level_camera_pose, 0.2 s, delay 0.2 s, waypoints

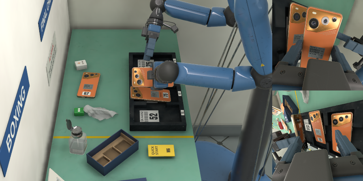R 66 1025 1454, -19 68 -71, -7 71 70, 88. L 88 1035 1323, -16 67 72, -3 -74 67, 78. Base. Camera 1965, 1 64 77, 100 -2 0
R516756614481568429493571570088 L522759581484567572497426567078 B500500500

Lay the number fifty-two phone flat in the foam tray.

R522762612471592474495525597088 L525765566484594530497469595068
